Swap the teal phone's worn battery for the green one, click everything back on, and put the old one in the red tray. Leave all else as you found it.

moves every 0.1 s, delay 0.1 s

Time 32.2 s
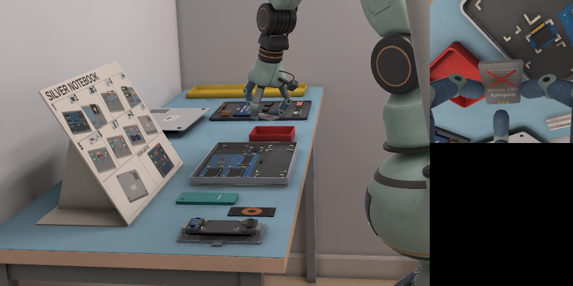C514 R527588666483596521402487484037t500471633i526516633m483510629e565461604

R520505529
R513505522t500506497i493492496m499501501
R507504512i494493496m498501501
Rt500504498i496495497m496503502
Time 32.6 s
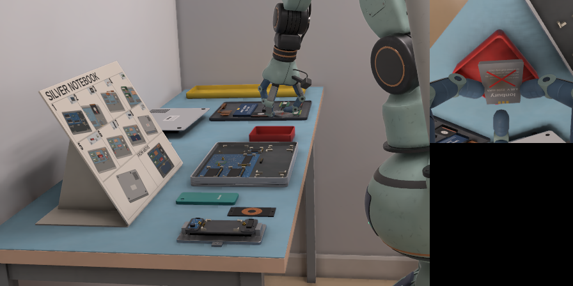C514 R536590679484596522402487485037t500471633i526516633m483510629e566464612

R500500500
hold
R499501501
R494504507
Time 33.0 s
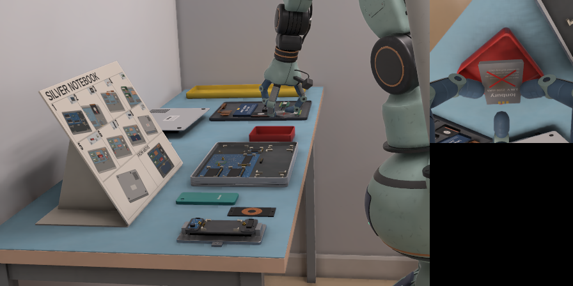C514 R537590680484596522402487485040t500471633i526516633m479512631e565464613

R489508514499499500500
R486516519
R485523520499499500500
R490527513
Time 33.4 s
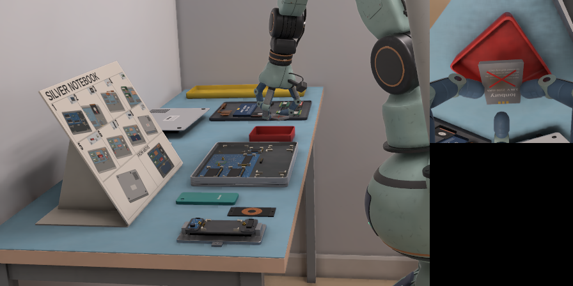C514 R533594685484597521402487485040t500471633i526516633m479513631e562468619

R496527505i495494497m501499500
R499521501t500505498i494493497
R500514500t500504498i496495498m499500500
R500508500m499500500
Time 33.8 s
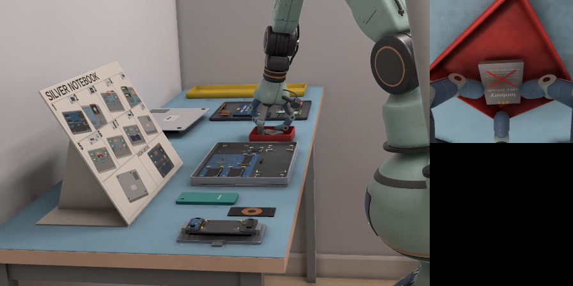C514 R530605689484597520402487484040t500471633i526516633m480512631e558475627

R500505499
R500502500
Ri495494497m501500500
Rt500505498
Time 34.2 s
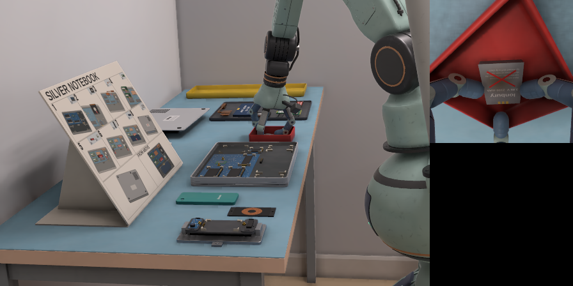C514 R530607689484597520402487484040t500471633i526516633m479512631e557476629

Ri494493496m502499499
Ri495495497
Rt500501499i498498499m501500500
R500500500t500499500i501500500m498501500
R500499500t500498500i502501500
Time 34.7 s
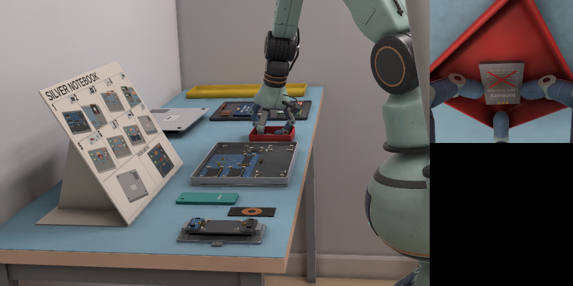C514 R530607689484597521402487484039t500470633i526516633m480511630e557476629

R500498500
R500495500m497502501
R500492500i499499500m497502502
R500484500t500501500i499498500m497502502
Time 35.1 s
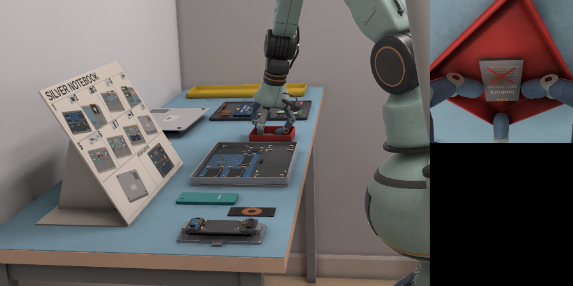C514 R530606688484597520402487484044t500469633i527517633m477513631e557475628

R498476499t500497502i503500503m494504505
R488471497500498500500t500496503
R474472493500496500500
R460481489500490500500t500499501m498501501
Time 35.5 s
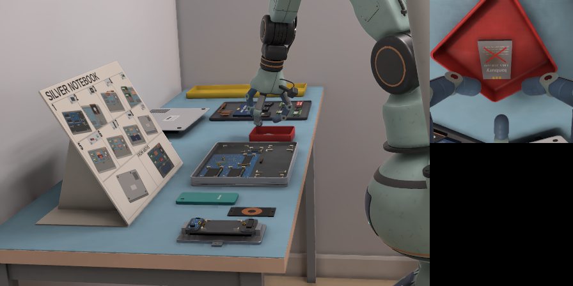C514 R527596688484597520402487482051t500466635i529517636m472517635e559471622

R451491486500484500500
R447498485500481501500
R446500485499479501500
R446501484499477501500
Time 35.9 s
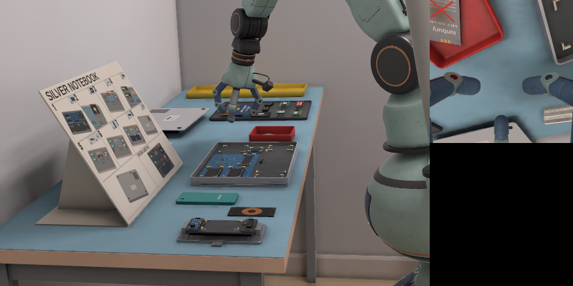C514 R505592681479597516409487460053t500466636i530517636m470517636e554471619

R447501484500477501500
R446501484500477501500
R447502484500478501500
R447503482500480501500
